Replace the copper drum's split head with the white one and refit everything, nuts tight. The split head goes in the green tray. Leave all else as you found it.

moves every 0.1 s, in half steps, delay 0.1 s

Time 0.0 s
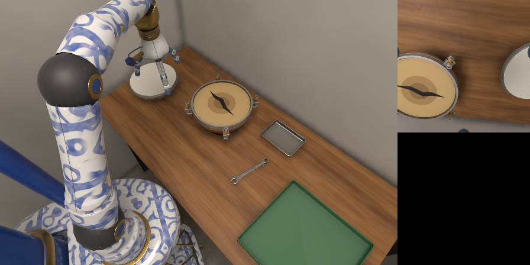C556 R457645399501600501464499593142t500418647i571541647m429541647e440575320

hold
R500494500
R500482500e500482500
R500466500e500464500
R501454498e500456500
R501448498e500458500
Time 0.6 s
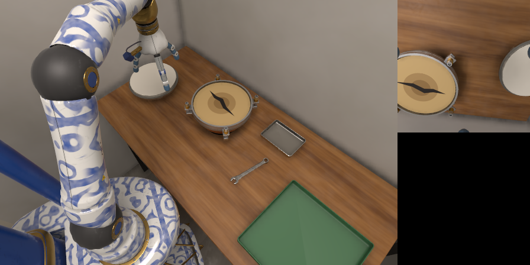C556 R457639399501600501464499593142t500418647i571541647m429541647e440571320

R500454500e500460500
R500460500e500460500
R500472500e500460500
R500486500e500476500
hold
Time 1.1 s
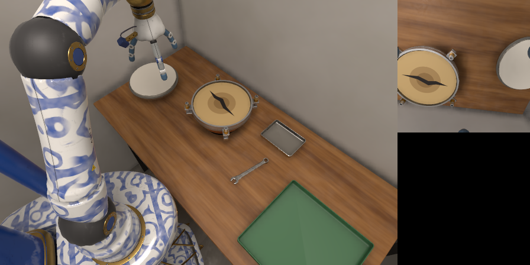C556 R457629399501600501464499593142t500418647i571541647m429541647e440559320

hold
hold
hold
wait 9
R510476492500508500500t500503500i498499500m502499500
R524456479500520500500t500508500i493496500m507496500
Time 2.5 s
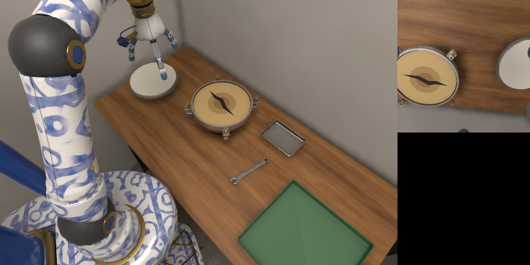C556 R457629399501600501464499593142t500418647i571541647m429541647e440559320

R550462460500538500500t500512500i490494500m510494500
R572482445500554500500t500510500i491495500m509495500
R582498437499560502500t500508500i491495500m509495500
R583508435497560501500t500506500i491495500m509495500
R583516435498560499500t500505500i491495500m509495500
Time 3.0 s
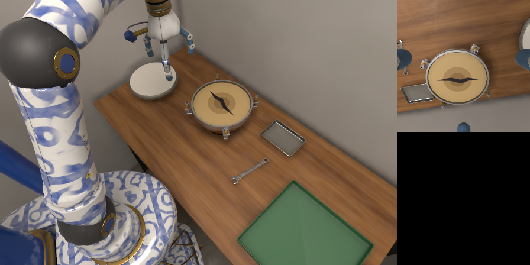C556 R473623385500600501508499600116t500433647i557533647m443533647e443555311

R579522438498560499500t500506500i491495500m509495500
R577530437500560500500t500507500i491495500m509495500
R578538439500560500500t500507500i491494500m509494500
R575544440498560499500t500508499i490494499m510494499
R573550444498560499500t500508499i490494495m510494495
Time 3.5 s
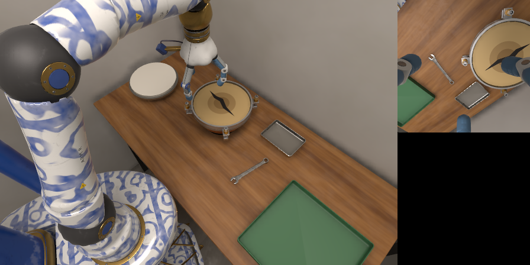C556 R495631368499600501562500579088t500443647i543525647m457525647e447554306

R569554446500558500500t500508500i490494491m510494491
R567562447500560500500t500508500i489494487m511494487
R562570451501560498500t500511495i490494490m510494490
R558576453501560498500t500512491i491495495m509495495
R552580456501560498500t500511488i497498498m503498498
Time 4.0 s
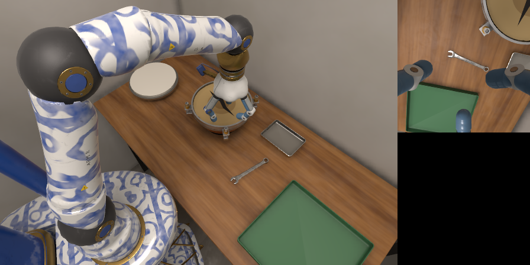C556 R512646355499600502593500537056t500456645i528516634m472516634e452556308

R549586461499560497500t500512491i496498500m504498500
R540590468501560498500t500509495i498499500m502499500e533528538
R535594472501560498500t500507498
R529596475501560498500t500496503i496498498m504498498
R525600478501560498500t500501500i489494494m511494494
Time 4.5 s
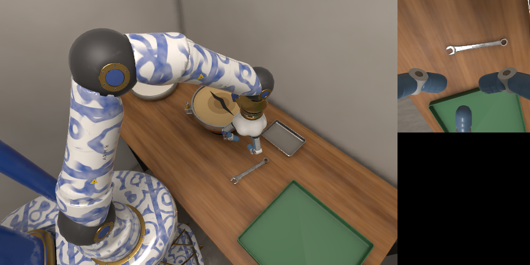C556 R524670344500600502598500480036t500473633i522513633m478513633e462564317

R519602483501560498500t500498499i501500500m499500500
R514604488501560498500t500505498i502501502m498501502
R510602492501558498500t500503499i506503503m494503503
R505598496502554497500
R502582497502546497500
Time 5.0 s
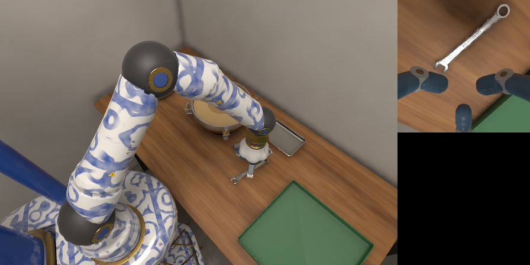C556 R530701340502600501567500426033t500475633i521512632m479512632e476581330

R501558498501534498500
R499532502501518498500
hold
hold
hold
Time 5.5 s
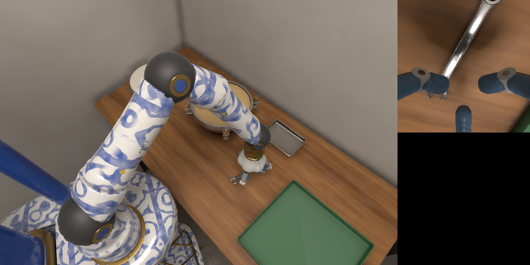C556 R530712339503600501550500413034t500475632i522512633m478512633e479586332

hold
R500500500
B502501500
B510503500
B519506500
B527509500
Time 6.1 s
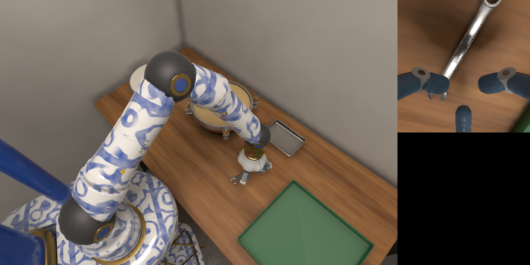C556 R531711340504600502550500414034t500475632i522512633m478512633e481586333

B532510499
B534510499
B533510500
B528509500
B519506500
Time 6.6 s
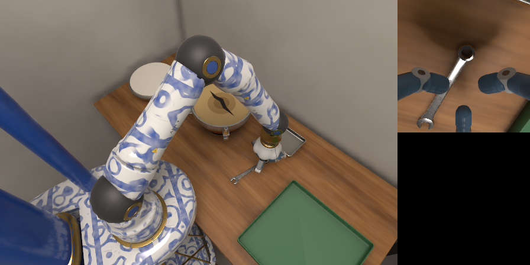C556 R547712352503600502550500414034t500475632i522512633m478512633e497586346

B509503500
hold
hold
hold
hold
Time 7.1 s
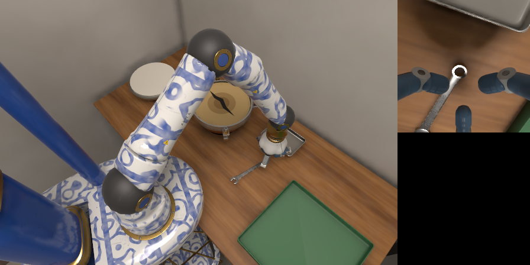C556 R550712355503600502550500414034t500475632i522512633m478512633e499586348

hold
R498504499
R496512500500498500500
R497522501
R498528499500498500500
R498520499
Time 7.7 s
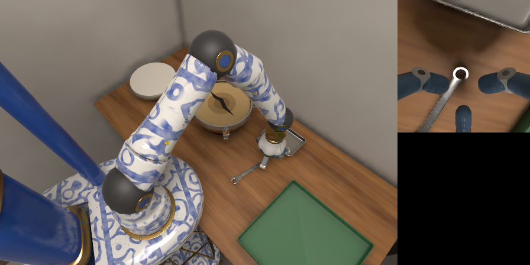C556 R549714355503600502551500414034t500475632i522512633m478512633e500587348

hold
hold
hold
R501516498502500501500
R501532498
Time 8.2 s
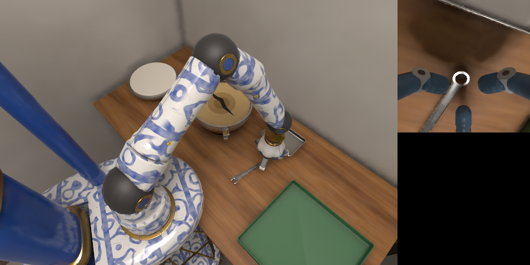C556 R549718355503600502552500414034t500475632i522512633m478512633e502590348

R500536500
R499530502
R500516500
Rm500500501
hold
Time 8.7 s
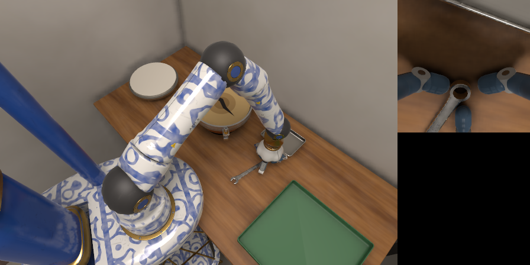C556 R549724355503600502552500414033t500475632i522512632m478512632e505594348

hold
Ri500501501m500501502
hold
Rt500500501
hold
R500502500t500505500i496498500m504499501
hold
Ri496498500m504498501
Rt500503500i496498500m504498501
Rt500503500i496498500
Rt500501500i496498500m504498501
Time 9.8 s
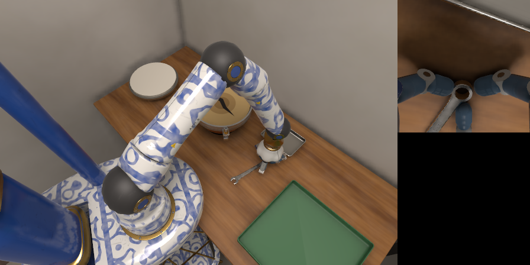C556 R549724354503600502552500414024t500480633i517510632m483510632e505594348

Rt500498500i496498500m499500500
Rt500500499i500499500m500499500
Rt500507496i493496494m508495495
Rt500513492i486492488m516491489
Rt500514492i484491487m517490488
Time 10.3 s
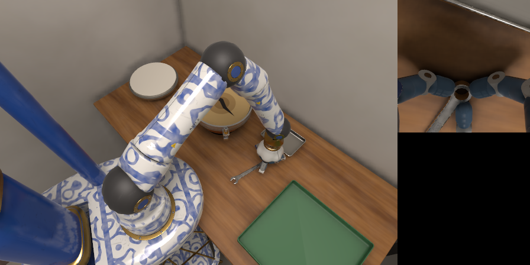C556 R549724354503600502552500414015t500482631i512508631m489509629e505594348

R500502500t500512493i488492490m509491493
Rt500511494i489492492m507491495
Rt500512493i488491491m508491494
Rt500513492i487490489m510489492
Rt500515490i485489486m511488490
R500504500i484488485m512487489
Rt500516489
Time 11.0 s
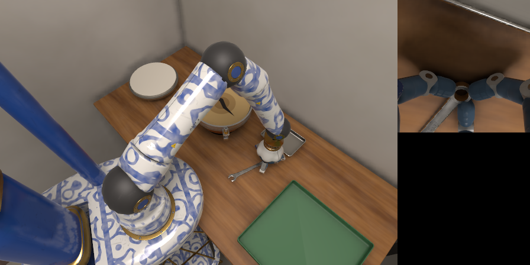C556 R549724354503600502552500414014t500482632i512508631m490509629e505594348

Rt500515490
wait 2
R500486500
R500468500i484487485m511486489
R500448500t500513491i489490489m507488493
R500432500t500512491i491491491m505489494
R500416504t500514490i489490489m507488492
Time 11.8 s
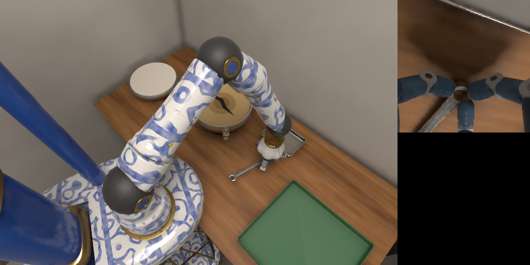C556 R549716355503600503552500414014t500482632i511507631m489509630e500587347

R497404510497498501500t500516489i487489488m509487490
R489402522t500517487i486488486m511486488
R484404535497498501500m510486489
R476412551i486488487
R469422563499498502500t500517488
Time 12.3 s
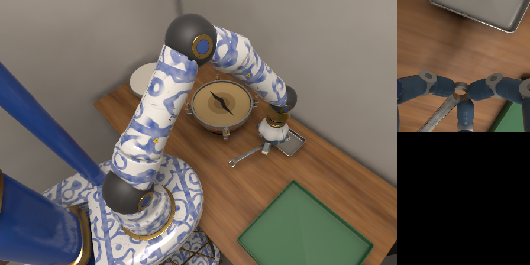C556 R547693359503600502553500415014t500481632i511507630m489508630e488575345

R463434574499496502500
R460444579
R459454585497498501500
R455462587
R454470589499498502500
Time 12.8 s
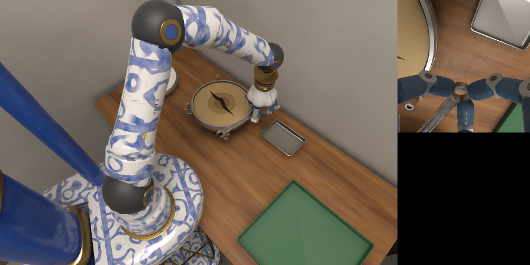C556 R536674382503600501555500416014t500481632i511507631m489508630e473571349

R453474591499496502500t500517487m509485490
R453482591
R452488592501498503500
R452492592
R452498592502498501500i487488488m508485490
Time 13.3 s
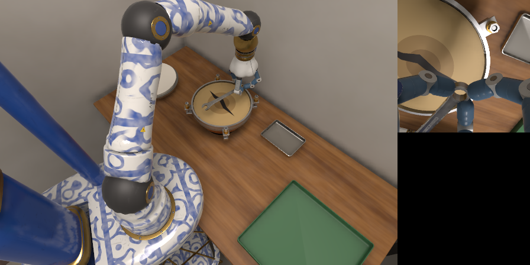C556 R525669405502600501557499418014t500481632i511507631m489508631e468575356

R453506591500496500500
R456514586
R469530560502498501500e491546534
R481544535
R491546515
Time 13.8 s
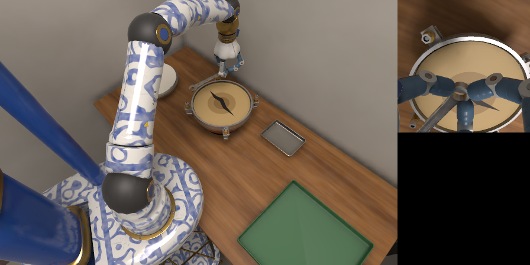C556 R513672428502600500558499419014t500481632i511507631m489508631e465588366

R498538503
R501520498t500517486i488488488m507484490
R501506498
hold
hold
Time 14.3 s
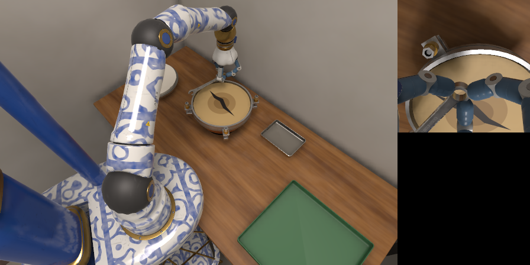C556 R512680430502600501559500419014t500481632i511506631m489508631e465592369

R496510502500494500500i489488489
R494522506503490499500
R494524506503490499500
R495518504501492498500t500518486m506484491
R496510502500496500500
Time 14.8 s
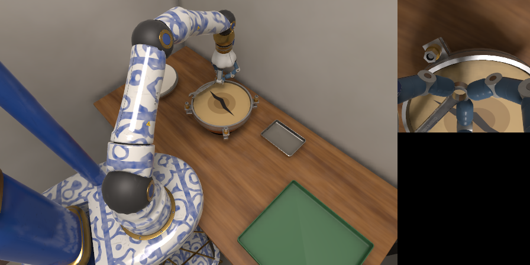C556 R511684431502600502563500422014t500481632i511506631m489508631e465593369

hold
hold
hold
R496504495i490488490
R492510490500498500500
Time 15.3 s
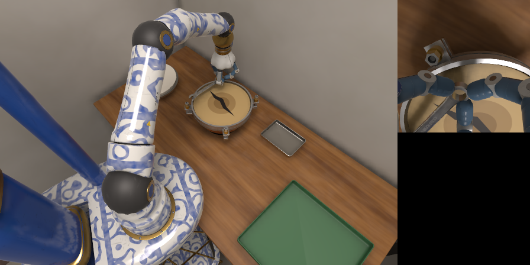C556 R511685431502600502564500423014t500481632i511506631m489507631e465594370

R488508486
R489504484
R487500483
R487500483
R488498486
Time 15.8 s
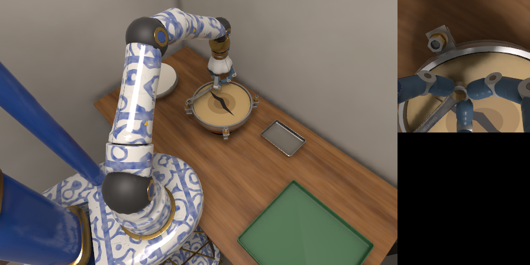C556 R507687427502600502565500424014t500481632i511506631m489507631e463590368

R491498488
R495500492
hold
hold
R491498511500490500500
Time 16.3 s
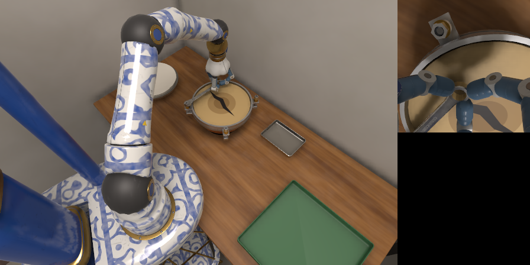C556 R506687425502600502565500424014t500481632i511506631m489507631e461588367

R482498522500478500500
R473500530500468500500t500518485i490488491m505484492
R462500536500462500500
R453500540499456502500
R445500537501452503500t500519484m506484490
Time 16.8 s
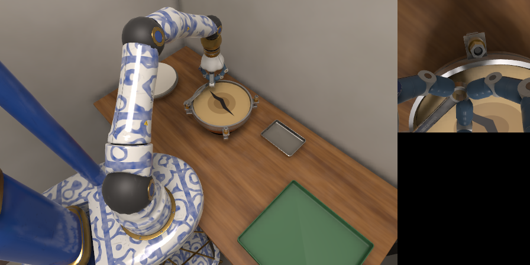C556 R500687433502600503583500444014t500481632i511506631m489508631e460590369

R444500532502454501500
R442500526502454501500
R447500519499458502500
R455500513499464502500
R464500506500474500500
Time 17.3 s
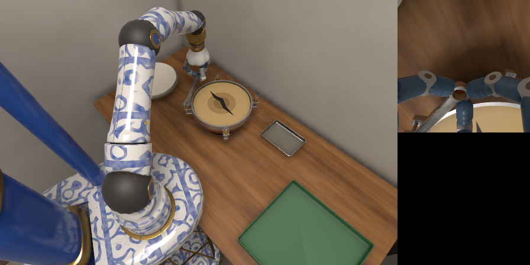C556 R485687441501600503598500482014t500481632i512505631m489508631e457593371

R473498502502480501500
R486498501
hold
hold
R504500509498504499500
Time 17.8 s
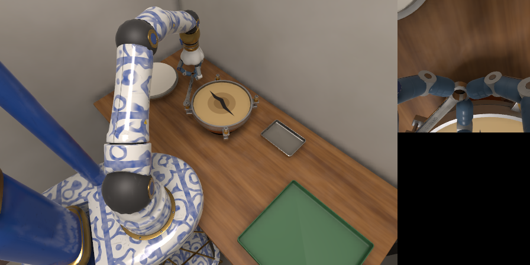C556 R481687442500600504600500494014t500481632i512505631m489508631e456592370

R507498523498508499500
R506492534
R503482534
R509468512502506501500i491488490m505485491
R522458490502514501500
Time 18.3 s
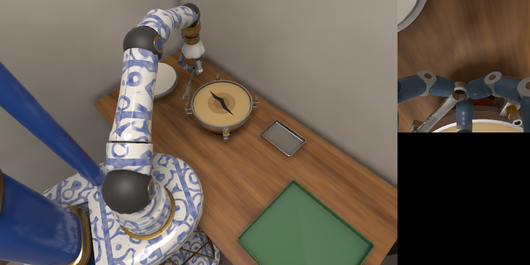C556 R482684449501600503600500490014t500481632i512505631m489508631e457599374

R543456470500518500500
R561464457498520499500
R573470448500524500500
R580474443500526500500
R582480440497526501500
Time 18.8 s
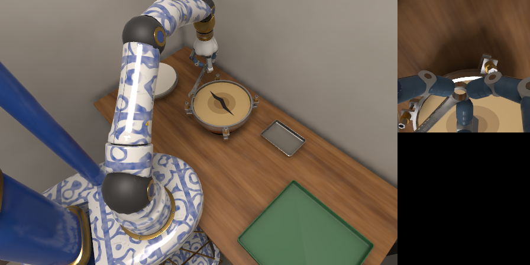C556 R497675438501600504596500471014t500481632i512505631m489508631e461589368

R584486441497526501500
R584488441498526499500e525482482
R582492440498526499500e524486484
R584496441498526499500e528492484
R585500439498526499500
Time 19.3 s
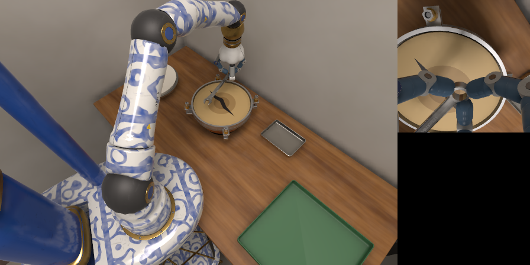C556 R522672420502600503584500446014t500481632i512505631m489508631e471582361

R585502439498526499500
R582504440500526500500
R581510441500524500500
R577518446498522499500
R553532462498518499500
